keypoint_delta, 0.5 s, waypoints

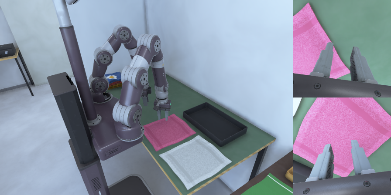R 50 706 911, 2 100 2, -96 1 28, 34. L -55 696 1083, 4 100 2, 16 -3 99, 33. Base. Camera 1629, -4 52 85, 100 7 0

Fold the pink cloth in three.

R486535431503498536504501474 L487538438536498484479500512 B500500500
